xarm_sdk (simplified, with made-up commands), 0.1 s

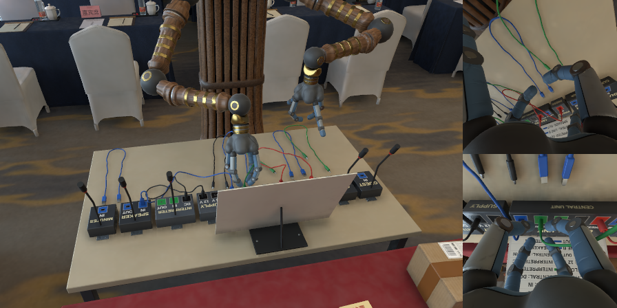R 794 -131 93, 44 -2 -90, 64 71 30, 36, tips 0 -28 179, 28 0 179, 0 27 179, -27 0 179. L 532 200 164, 0 0 -100, -17 98 0, 23, tips 0 21 163, 144 0 160, 0 -21 163, -140 0 163. Base. Camera 1771 -371 965, -79 16 -60, 19 98 0
right.set_servo_cartesian([793.5, -130.6, 93.0, 161.5, 19.3, 131.7])
right.set_gripper_position(155)
right.move_thumb(0.0, -27.8, 179.0)
right.move_index(27.6, 0.1, 178.8)
right.move_middle(-0.4, 27.4, 178.7)
right.move_ring(-27.4, 0.2, 179.0)
left.set_servo_cartesian([532.2, 200.3, 164.1, -180.0, 0.1, -170.0])
left.set_gripper_position(100)
left.move_thumb(0.0, 21.1, 162.7)
left.move_index(143.6, 0.0, 159.7)
left.move_middle(0.3, -21.4, 162.8)
left.move_ring(-140.0, 0.0, 162.8)
base.move(0.0, 0.0, 0.0)

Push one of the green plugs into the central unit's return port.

right.set_servo_cartesian([778.0, -130.6, 124.1, 161.7, 19.2, 131.8])
right.set_gripper_position(165)
right.move_thumb(0.0, -29.1, 179.3)
right.move_index(31.3, 0.1, 178.7)
right.move_middle(-0.4, 28.5, 178.5)
right.move_ring(-28.5, 0.2, 178.7)
left.set_servo_cartesian([532.1, 200.2, 163.9, -180.0, 0.1, -170.0])
left.set_gripper_position(101)
left.move_thumb(0.0, 21.3, 162.3)
left.move_index(146.3, 0.0, 157.1)
left.move_middle(0.4, -21.7, 163.0)
left.move_ring(-145.6, 0.0, 157.1)
base.move(-0.1, 0.1, 0.0)
